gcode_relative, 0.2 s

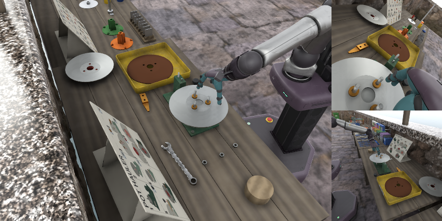R 569 141 943, 10 4 -99, 39 -92 1, 96, tips 15 -11 123, 24 103 125, 6 105 125, -10 40 66, -22 39 60. Base. Camera 916 858 1674, -16 -66 -73, -98 22 1

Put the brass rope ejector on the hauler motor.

G91 G1 X4.1 Y-2.5 Z17.4 A0.0 B0.1 C1.5 S72.8
M100 (thumb) 0.1 10.0 0.8
M100 (index) -0.1 -7.7 0.3
M100 (middle) 0.0 -6.5 0.0
